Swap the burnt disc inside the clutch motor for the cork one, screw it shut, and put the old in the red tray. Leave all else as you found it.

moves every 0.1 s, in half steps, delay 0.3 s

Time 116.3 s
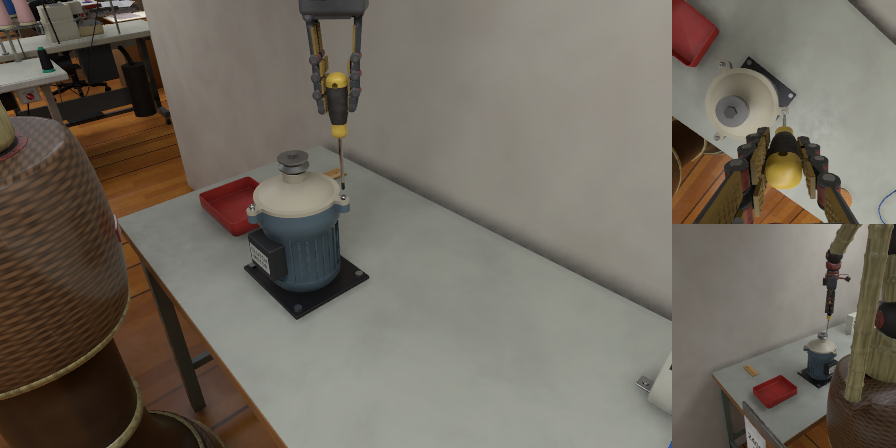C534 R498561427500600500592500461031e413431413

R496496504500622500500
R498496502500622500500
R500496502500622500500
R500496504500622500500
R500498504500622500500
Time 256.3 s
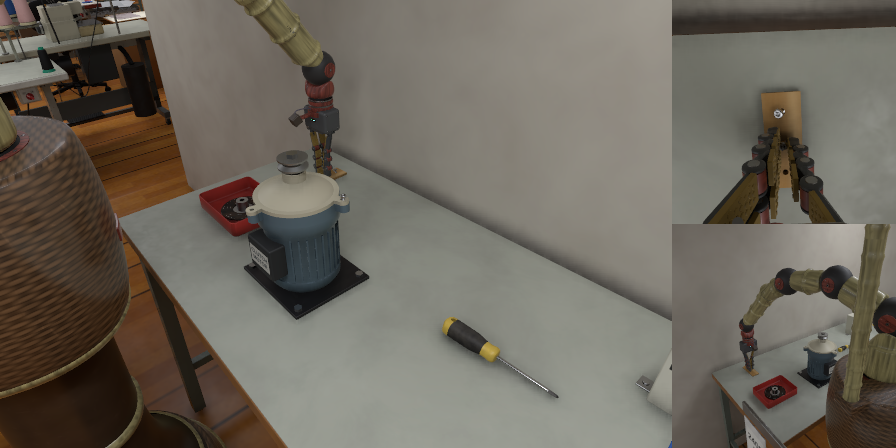C534 R486650541500600500562500422008e432510484

hold
hold
R498476496
R497456492502494500500
R496440474502478500500
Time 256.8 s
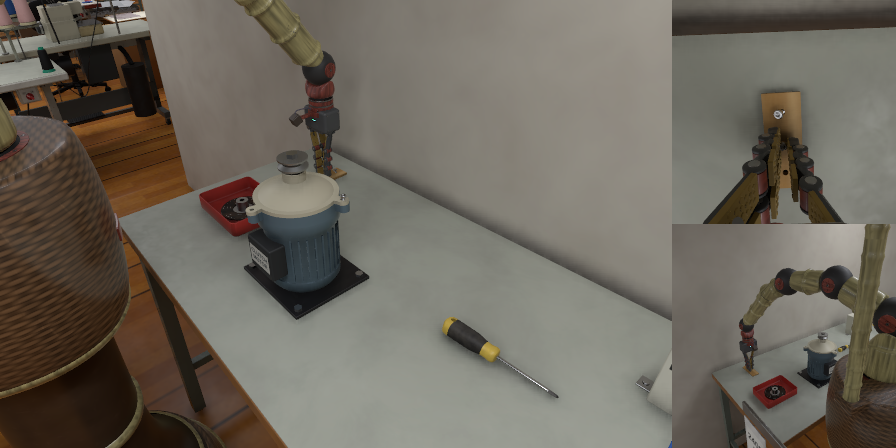C534 R486650541500600500562500422007e432510484

R490440447500458500500
R488432427500440500500
R487426417500428500500
R487422413498424502500
R487424413498422502500
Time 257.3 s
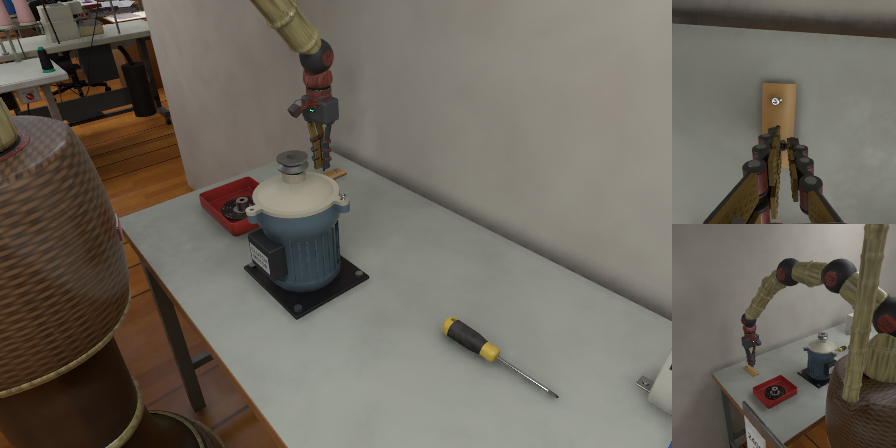C534 R485639535501600501577500436007e431493478

R487426413498422500500
R485428411498422500500
R487430409498420500500
R487432407498418502500
R486436405498416502500
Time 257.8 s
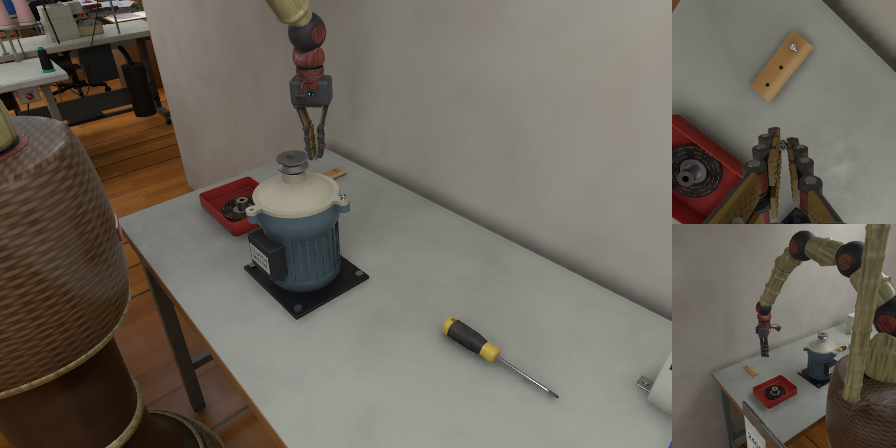C534 R482621513501600501600499498007e429469465

R486438403498414502500
R484442401498412500500
R484442399498412500500
R484446397498410500500
R486448399498410500500
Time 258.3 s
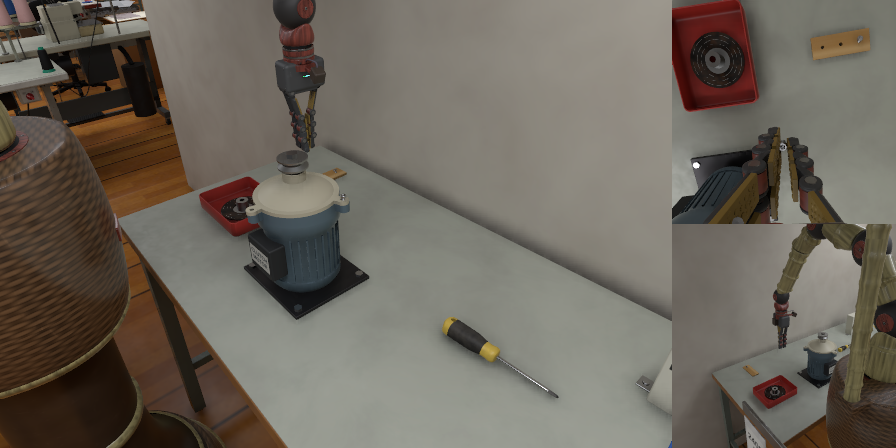C534 R478605489500600501575499566007e423451449

R487458407498418502500
R490470423498432502500
R494498450498456500500
R496524476498478500500
R497524492
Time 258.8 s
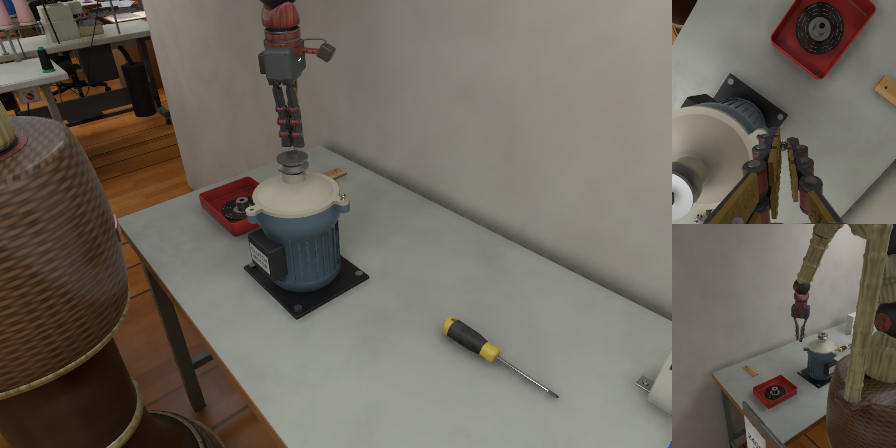C534 R474593465500600501510499600007e417439434

hold
R500496498
hold
hold
hold
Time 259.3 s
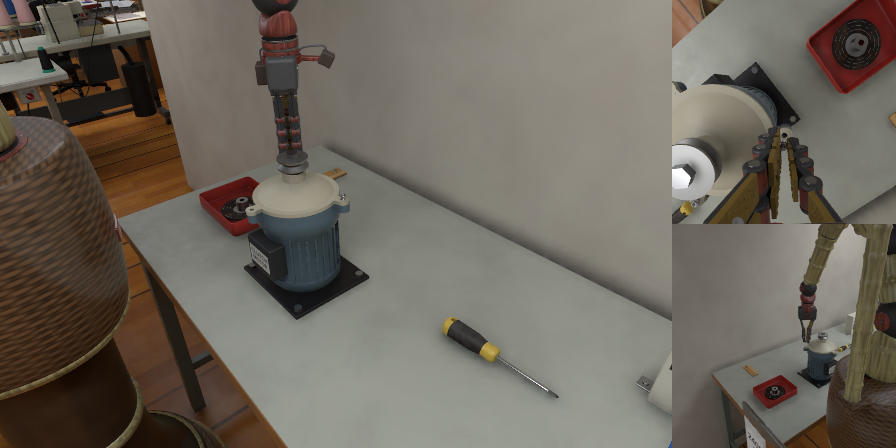C534 R474596461500600500495500600007e419441434

R500514500
R500526500
R498530498
R500520498
R496512496
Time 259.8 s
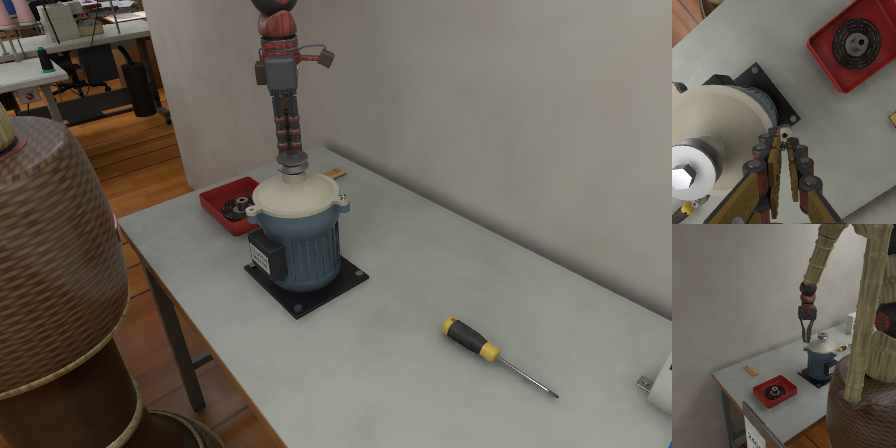C534 R474598461500600500495500600007e421443435

R498506496
hold
R500500496
hold
hold
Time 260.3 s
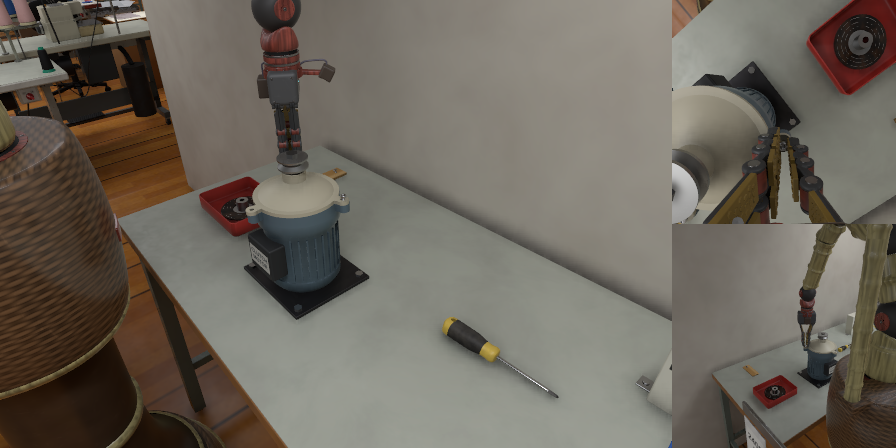C534 R474602461500600500495500600007e422445436

R500500496500546500500
R500500496500592500500
R502500494500616500500
R500500494500618500500
R500500494500620500500
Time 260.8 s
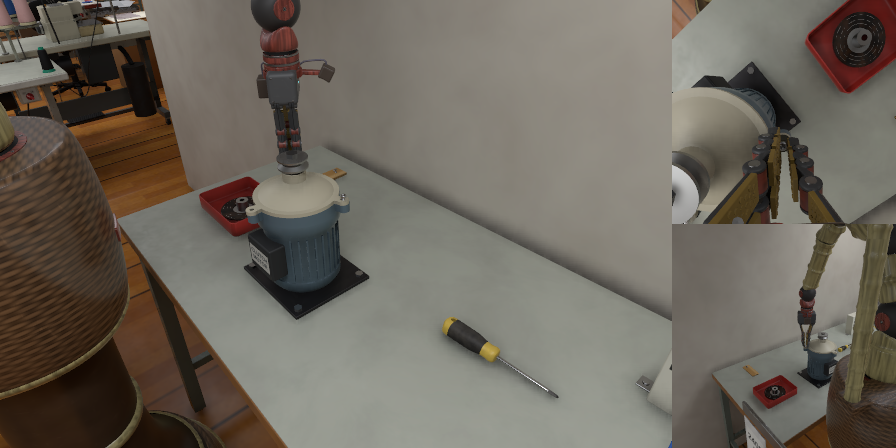C534 R474602461500600500515500599007e423445436

R500502494500620500500
R500502494500620500500
R500502494498620500500
R500502494498620500500
R498502494500618500500
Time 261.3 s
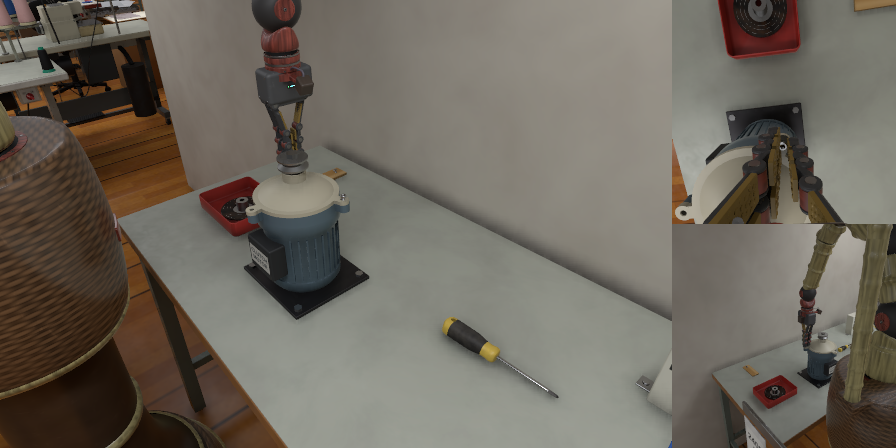C534 R474602461500600501593500537007e423445435

R498502494500618500500
R498502494500620500500
R498502494498620500500
R498502496500618500500
R498502496500618500500
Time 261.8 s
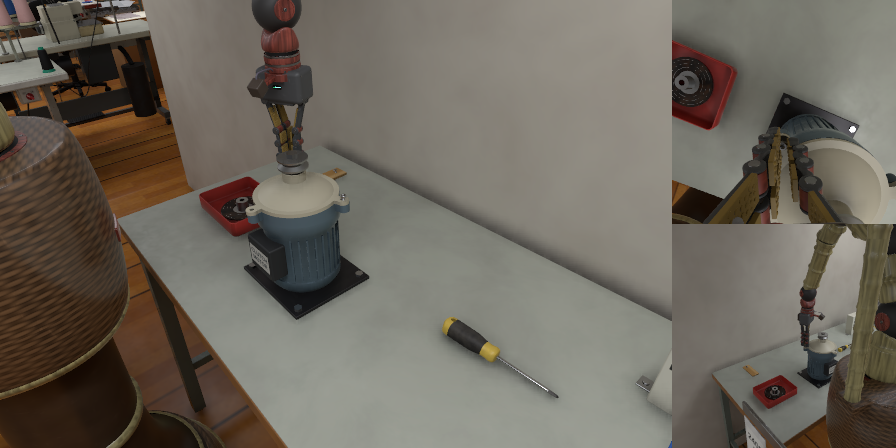C534 R474602461500600500579500439007e423445435

R498502496500620500500
R498502496498620500500
R498502496498620500500
R498502498500618500500
R498502498500618500500
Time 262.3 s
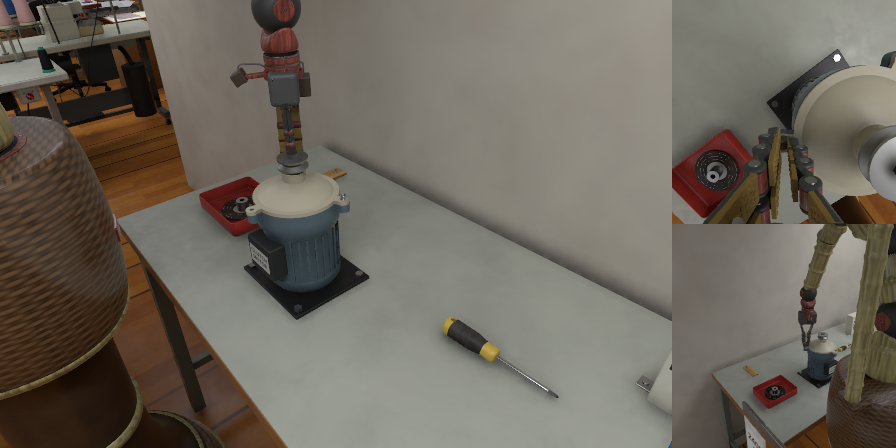C534 R474602460500600501486501401007e423445435

R498502498500620500500
R498502498498620500500
R500502498498620500500
R500502498500618500500
R500502498500618500500
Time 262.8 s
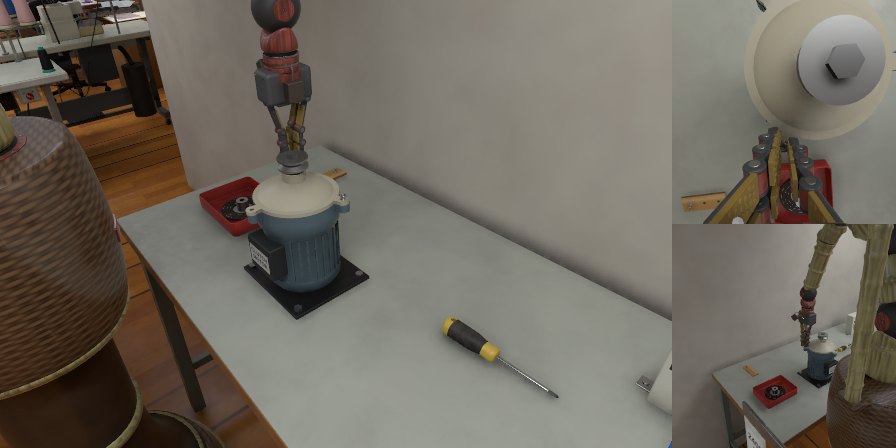C534 R474602460500600501407500462007e422445435

R500500498500612500500
R500496498498574500500
R500492496
hold
hold
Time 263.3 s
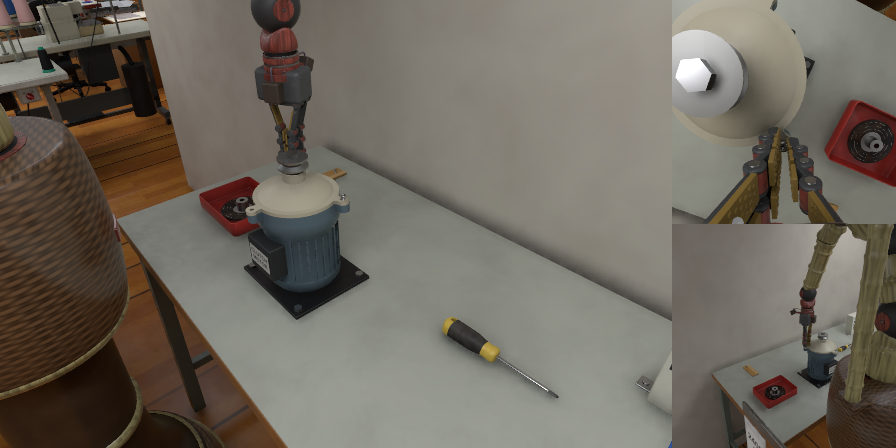C534 R474603461500600501418499557006e422445435

R500492496502500498512
hold
R500492496500500500500
hold
hold
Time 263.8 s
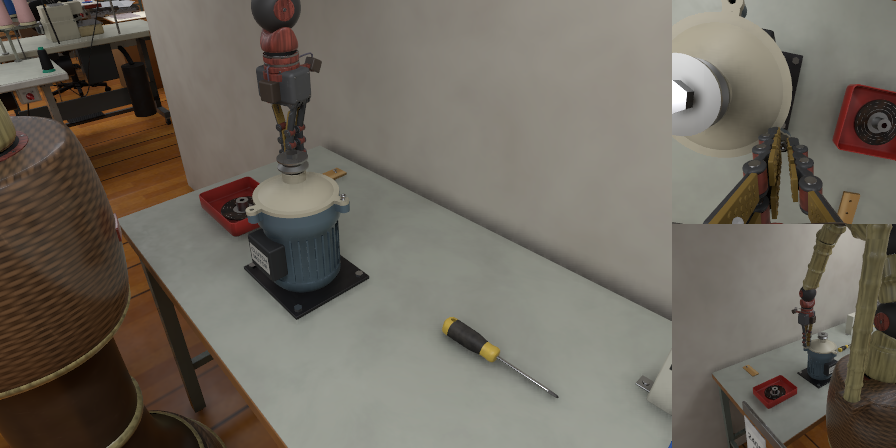C534 R474602461500600501421500562007e422445435

hold
hold
hold
R500474498
R500454502500496500505
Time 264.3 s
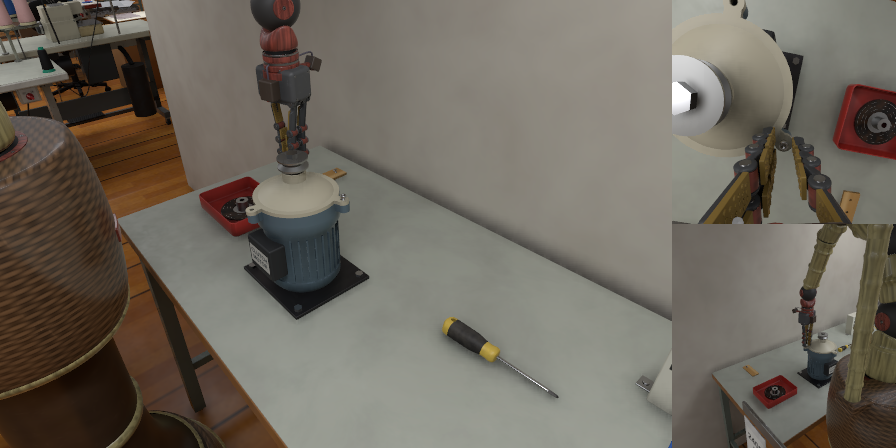C534 R474602461500600500421500562019e422445435

R506454524500474500500
R510476549500448500500
R516512577500426500500
R521540593500412500500
R522554597502406500500
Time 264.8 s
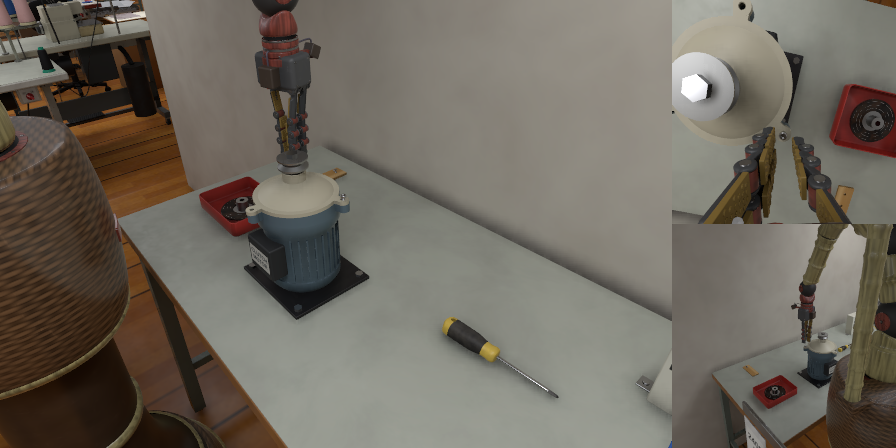C534 R474595464500600500414500552019e419442436

R522552595502404500500
R519550593502404500500
R519552593502404500500
R520552595504406500500
R520552595504406500500
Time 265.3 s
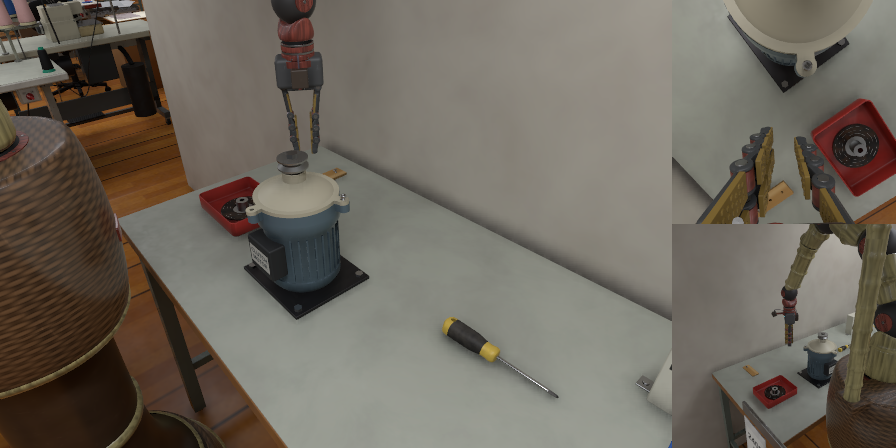C534 R480606488500600499403499476024e426456452

R522552595504404500500
R524552594502404500500
R522554595504404498500
R522552595504406498500
R520552595504406500500
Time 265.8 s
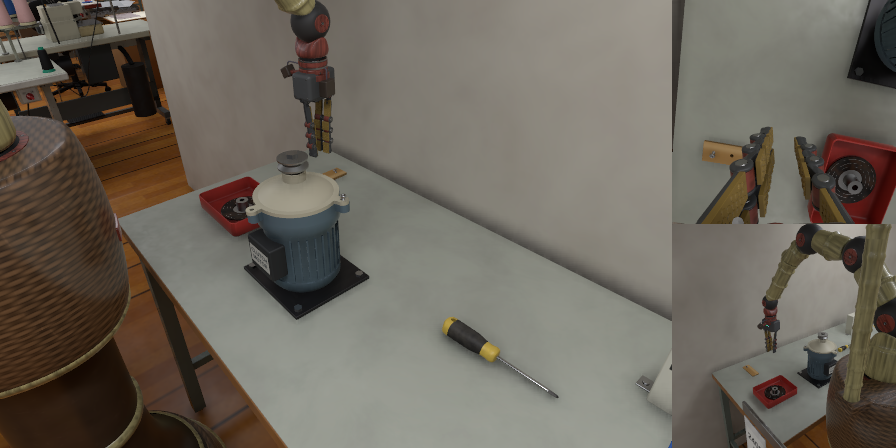C534 R486620513499600499454499411024e431476468

R522550595502406500500
R521550587502412500500
R518546575504422498500e507612540
R510542549504448498500e508592529
R504538524504472498500
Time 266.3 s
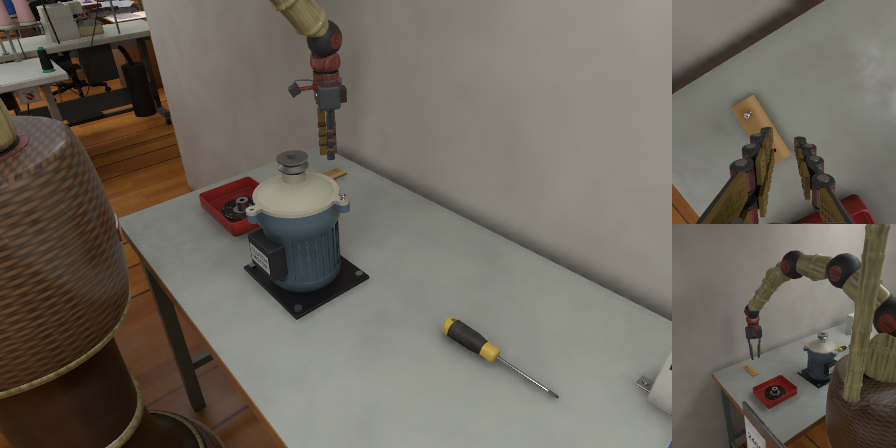C534 R491633535499600499528499404024e433496478

R500522506
R500504500
R500494498502500500500
hold
hold
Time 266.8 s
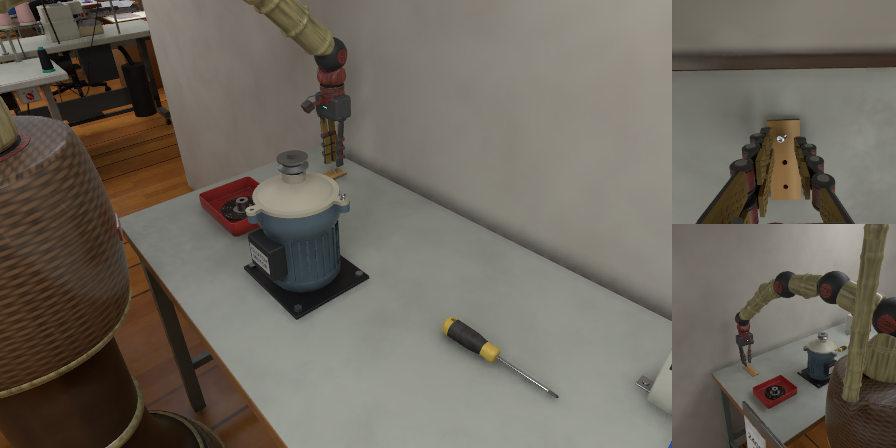C534 R493644547500600500564500423024e434513484

R500500498500488500500
R500504496500472500500
R500510494500458500500
R502512496502456500500
R500518496502470500500
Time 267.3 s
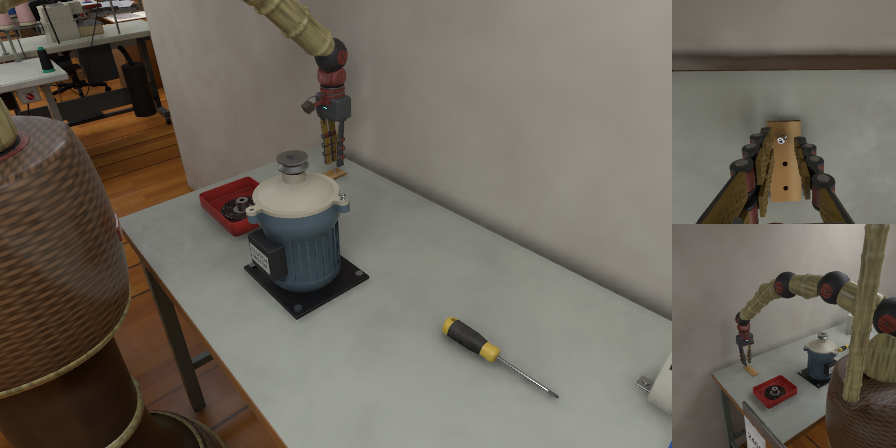C534 R493645547500600500568500427024e434515484

R500520496500486498484
R498514496
hold
hold
hold
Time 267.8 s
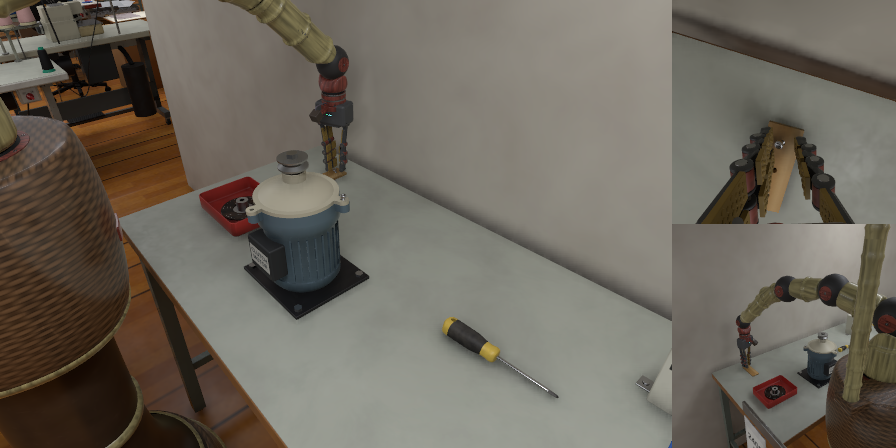C534 R494650547500600500585500447024e434519484

hold
hold
R498496496502500500497
hold
hold
